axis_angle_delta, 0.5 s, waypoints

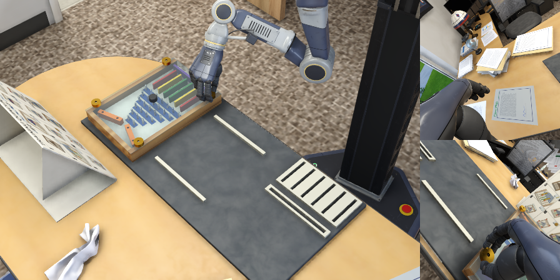R 271 -396 70, 0 0 -100, 99 11 0, 18, tips 14 31 124, 24 65 125, 6 63 125, -10 40 62, -21 39 56. L 371 334 413, 0 0 -100, -100 0 0, 96, tips 15 12 123, 21 -106 124, 4 -106 125, -13 -107 122, -28 -104 102. Base. Camera 1179 297 1189, -52 -40 -76, -58 82 -4

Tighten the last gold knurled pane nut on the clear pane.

right position: 0.0 0.1 -0.1; rotation: 0.00 0.01 -1.00 32.9; gripper: 0.3; thumb: 0.6 3.3 -1.5; index: -0.2 -1.5 -0.6; middle: -0.1 -1.7 -0.8; ring: 0.0 0.1 -0.6; little: 0.0 0.1 -0.4
left position: 0.0 0.1 0.0
base: 0.0 0.0 0.0
